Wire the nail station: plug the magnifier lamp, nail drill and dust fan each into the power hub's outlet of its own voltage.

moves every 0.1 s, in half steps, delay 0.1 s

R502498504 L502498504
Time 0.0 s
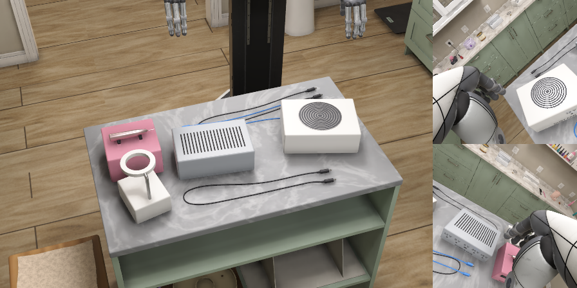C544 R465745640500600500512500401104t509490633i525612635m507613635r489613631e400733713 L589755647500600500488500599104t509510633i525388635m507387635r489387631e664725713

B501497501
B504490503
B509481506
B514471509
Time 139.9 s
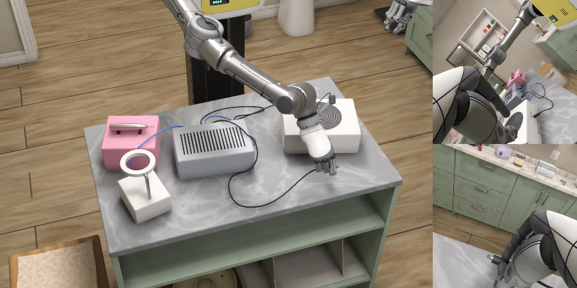C544 R572813556526596502518497402000t518540621i519561622m507549567r489547560e479743624 L628769661459586471588546513007t516466635i517433636m507453580r489457571e652754757

R461394515506512502500t502515494i503486492 L416512475
R432420528510520501500t501517493i503484491 L399512472
R409450538512528503500t502519491i504482489 L391514471498502500500e500520470
R393478543514532503500t502519491 L389514471
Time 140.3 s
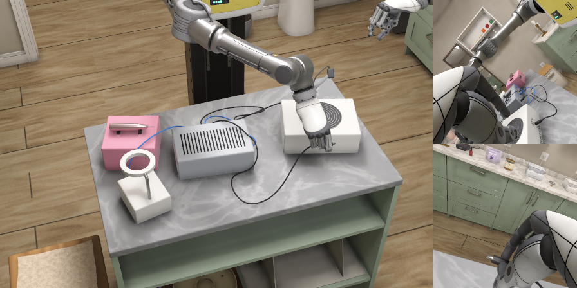C544 R563795560527596503508501400000t518540621i522561622m507549567r489547560e466728621 L611772656458587472588546513007t516466635i517433636m507453580r489457571e652758753

R389492543516534503500t502520491i501481489 L391516469498502500500
R387498543516534501500t502520491 L391516469
R389498543516534501500t502520491 L391516469
R387498545516536499500t502520491 L391516469498500500500e491522439
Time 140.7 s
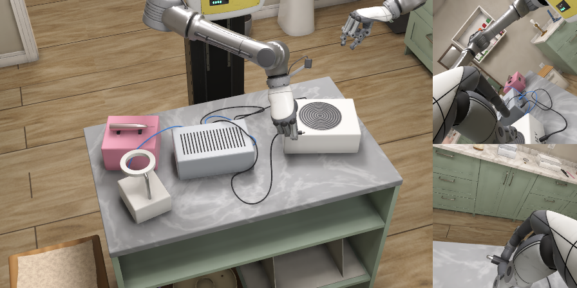C544 R541793569528596506484510402000t518540621i521561622m507549567r489547560e448719620 L589776649458587473588546511007t516466635i517433636m507453580r489457571e651763743

R387500545516536499500t502520491i502481489 L391516471498502500500e488520433
R387502545516534499500t502520491 L391516471
R387502545516534497500t502520491 L391516469498502500500
R387500545516534497500t503521491 L391516469
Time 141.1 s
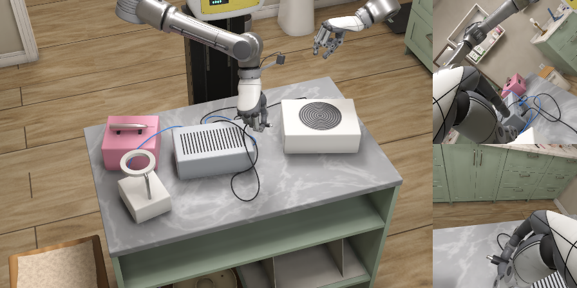C544 R521793577531595507463519409000t518540621i520560622m507549567r489547560e435716621 L570780643458587473588546510007t516466635i517433636m507453580r489457571e650766733

R385500546516536495500t503521491 L389516469
R387500545516536495500t503521491 L391516469498500500500
R388500547513534493500t503520491e410492533 L391516469e461522413
R388500547513534493500t503520491 L391516471498502500500
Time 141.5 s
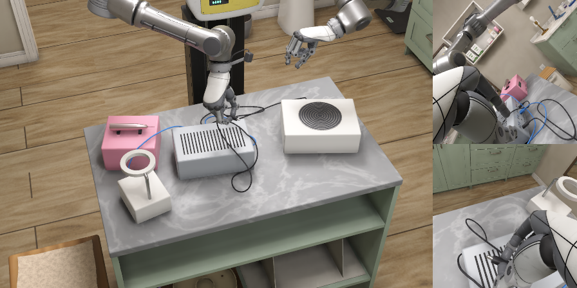C544 R496793587538592507441531425000t518541621i520561622m507549567r489547560e410713628 L546784636458587474589546509007t516466635i517433636m507453580r489457571e642772712

R388500547513534491500t503520491 L391516471
R388502547511536491500t503520491 L391518469
R387502545511536491500t503520491 L393518469498500498500
R388502547511534489500t503520491 L393518469
